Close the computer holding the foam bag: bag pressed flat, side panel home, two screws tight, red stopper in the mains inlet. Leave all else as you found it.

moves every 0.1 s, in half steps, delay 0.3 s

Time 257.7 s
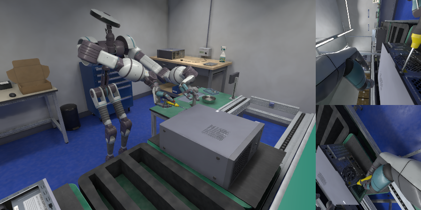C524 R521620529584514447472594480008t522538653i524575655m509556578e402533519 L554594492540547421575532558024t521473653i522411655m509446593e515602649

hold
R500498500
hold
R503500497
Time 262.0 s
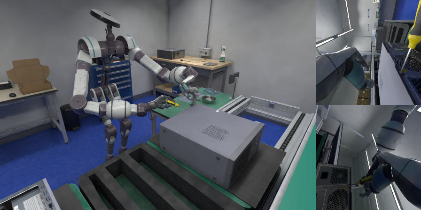C524 R522619529561477425556445562007t521538653i524574655m509556578e361627539 L554594492540547421575532558024t521473653i522411655m509446593e515602649

hold
R503498495
hold
R505496495518500481500e521512511
R505496497549500450500
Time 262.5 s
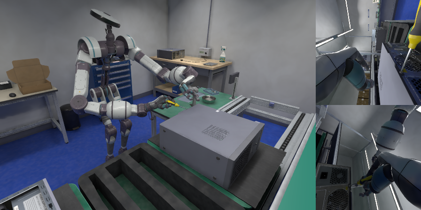C524 R522619529561477425556445562007t521538653i524574655m509556578e361627539 L554594492540547421575532558024t521473653i522411655m509446593e515602649

R510496499572502428500
R510494499580502419500
R508494498582504417500
R505494495582504417500t508537485e594550608
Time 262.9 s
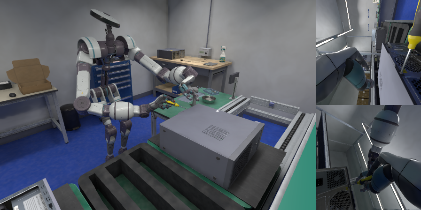C524 R522619529556483419534415541007t521538653i524574655m509556578e369634548 L554594492540547422575532558024t521473653i522411655m509446593e515603649

R505494495582504417500
R502494493582504417500
R502498493566504435500
R505500495535504466500
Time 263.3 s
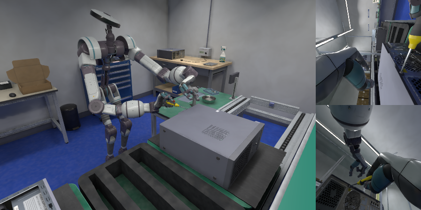C524 R522618529551503414478404483007t520538653i524574654m509557578e386646570 L554593492540547421575532558024t521473653i522411655m509446593e515603649

hold
hold
Rt511538485i506467485
hold
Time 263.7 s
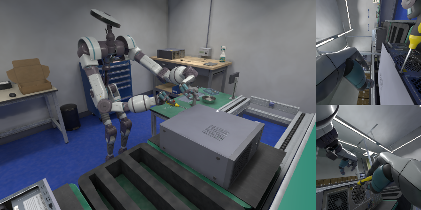C524 R522618529553513416452423458007t518537653i524573654m509556578e394649581 L554594492540547421575532558024t521473653i522411655m509446593e515603649

hold
R502500493521500478500
R502498493543500458500e534504545
R505498495551500450500t513538484
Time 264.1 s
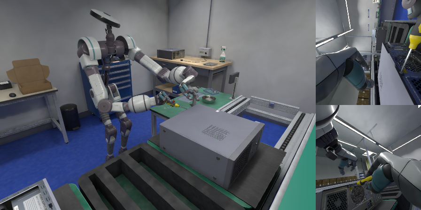C524 R522618529552513416452423458007t518537653i526573655m509557578e394649581 L554594492540547421575532558024t521473653i522411655m509446593e515603649

R505498495550500452500
R503502495533500469500
hold
Rt516539484i504469486
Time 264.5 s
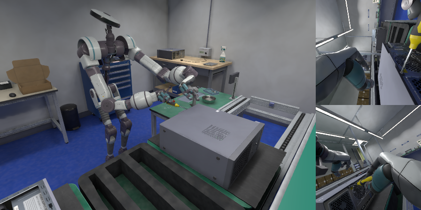C524 R522618529558521421433458439007t517537653i526572654m509556578e400650592 L554594492540547421575532558024t521473653i522411655m509446593e515603649

R505502495
hold
Rt518539484i505470486
hold
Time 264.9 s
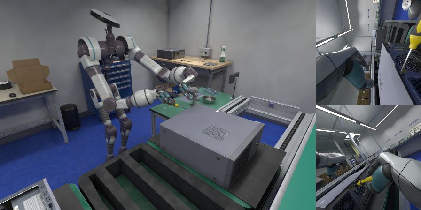C524 R522618529559522422431464437007t516537653i525572654m509556578e401651594 L554594492540547422575532558024t521473653i522411655m509446593e515603649

hold
R503500495518500483500e511490487
R502500493533500469500e514484474
R501498496538500463500t501526488i505476488e515486480
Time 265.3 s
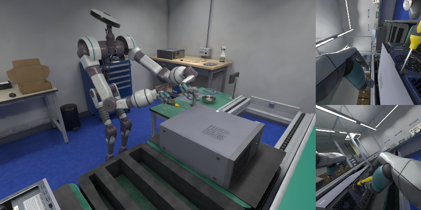C524 R522618529559522422431464437007t517537653i524572654m509556578e401651594 L554594492540547421575532558024t521473653i522411655m509446593e515603649

R498502499537500466500e510492489
R498500500524500479500t497495503i498509504m499498514
Rt499499503i499506504
Rt499500502i499505503
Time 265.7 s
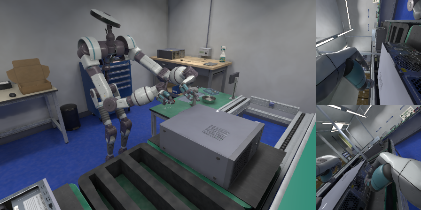C524 R523619528565525428426498433000t523548650i526562651m509556579e403648589 L554594491540547422575532558024t521473653i522411655m509446593e515603649

Rt499504501i500498501
Rt500504500
R500500500t502515495i503485494m500500498 L500500500
Rt504529488i506471487m501500496
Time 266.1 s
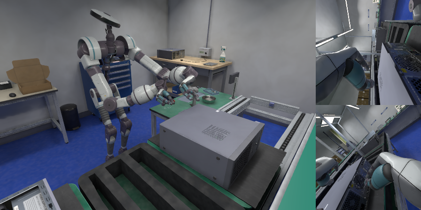C524 R523619528566526429426503433000t522548653i525568655m508554592e403648590 L554594492540547422575532558024t521473653i522411655m509446593e515603649

Rt504533485i506467484
Rt503524489i505475489m500500496
Rt503516493i504483493m500500496
Rt502509496i503491496m500500496
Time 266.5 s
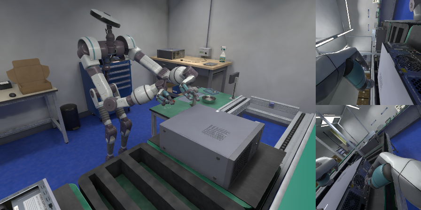C524 R522619528565526429426502433000t521551653i525564655m509554589e404648590 L554594492540547422575532558024t521473653i522411655m509446593e515603649

Rt500501498i500499499m500500496
Rt499499499i497501500m500500496
hold
Rm500501499
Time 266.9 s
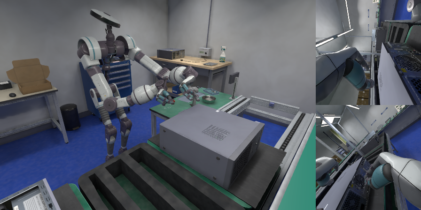C524 R523619528565526429426502433000t522550652i528565655m509554584e404648590 L554594492540547422575532558024t521473653i522411655m509446593e515603649

R498500500m500501501
R487500499508498506500t500496501i500505501m500500503
R475502498516498514500t500486501i498516501m500500507
R458500498526498522500t500479501i496524501m500499509
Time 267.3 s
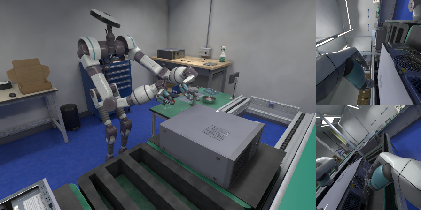C524 R522619528565527429426502433000t521548652i526566655m509555582e403648590 L554594492540547422575532558024t521473653i522411655m509446593e515603649

R448502499532496529500t500481500i497520499m500500507e496502499
R443502496537496532500t500489500i498511499m500500504e498498492
R443504494537496532500m500500502e506494490
R445504494538496534500t500499500e512490491
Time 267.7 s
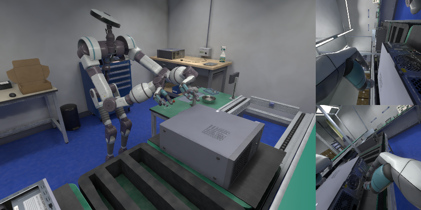C524 R514620528562547437427503431020t521530653i523587656m509554591e402649590 L554594492540547421575532558024t521473653i522411655m509446593e515603649

R445506494538496534500t500501500i499500500
R447502493538496534500i500499500e537490523
R447504493536496534500e566494586
R447506495536496534500i500499500e590486625
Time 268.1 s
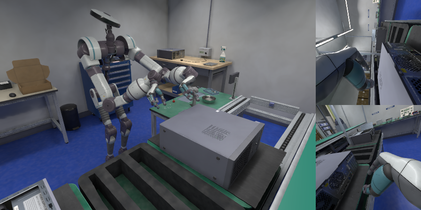C524 R500622528548577458429505430026t521526653i522590655m509554593e403647588 L554594492540547421575532558024t521473653i522411655m509446593e515603649

R448508497536498534500e598468623
R454510497531498531500e584460594
R464508497523498525500e564460564
R472506495517500518500e545468540
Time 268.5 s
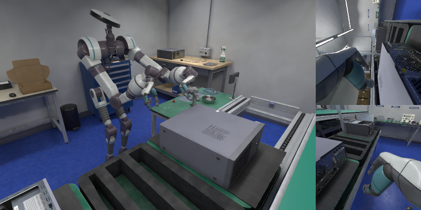C524 R489624527531593480431508429025t521527653i522589655m509554593e419644609 L554594492540547421575532558024t521473653i522411655m509446593e515603649

R481502497512500513500e533476524
R490502501504500509500e518488512
hold
R500500500
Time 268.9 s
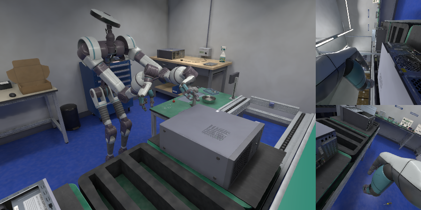C524 R483625527519598495431510429025t521527653i522589655m509554593e430637619 L554594491540547422575532558024t521473653i522411655m509446593e515603649

hold
hold
hold
hold
B498500500
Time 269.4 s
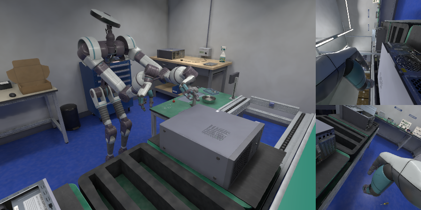C524 R482625527517598495430508429025t521527653i522589655m509554593e431637620 L554594492540547422575532558024t521473653i522411655m509446593e515603649

B493500500
B484500500
R497496503500500500500 B474500500
R495494505 B464500500
B456500500
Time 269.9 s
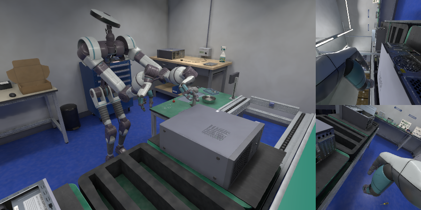C524 R481626529517598495430508429025t521527653i522589655m509554593e428637622 L553595493540547422575532558024t521473653i522411655m509446593e513603651

B449500500
B443500499
B438500499
B434500500
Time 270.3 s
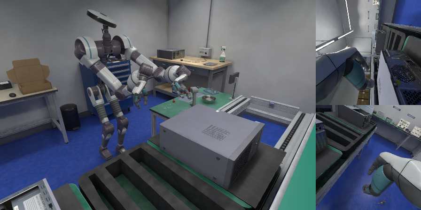C524 R467626542517598495430508429025t521527653i522589655m509554593e416637634 L540594506540547422575532558024t521473653i522411655m509446593e500603663

B431500500
B429500500
B428500499
B429500500
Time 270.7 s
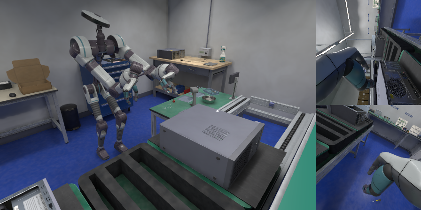C524 R447626560517598495430508429025t521527653i522589655m509554593e396637652 L519594524540547421575532558024t521473653i522411655m509446593e480603682

B431500500
B435500500
B439500499
B445500499
